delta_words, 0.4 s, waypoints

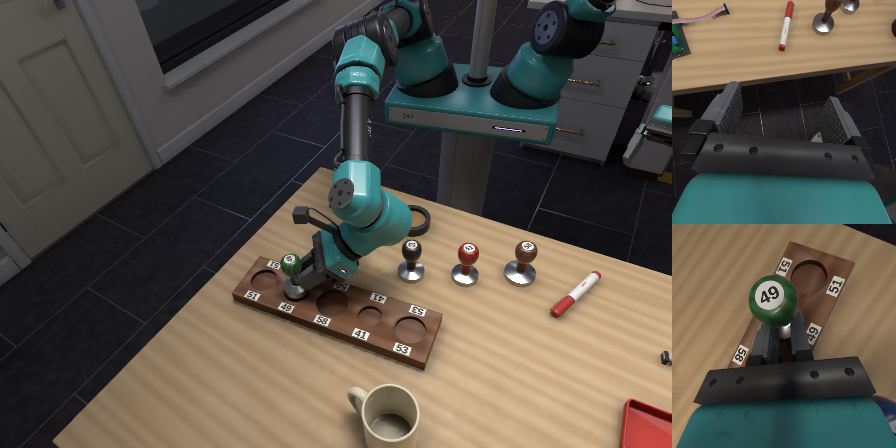R -119 648 534, -78 62 -11, -13 0 99, 17. L 547 559 670, -56 60 -57, -67 8 74, 94. Camera 716, -7 70 71, 100 9 0

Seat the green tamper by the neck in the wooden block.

R left 1 down 15 tipaway 0 close 5
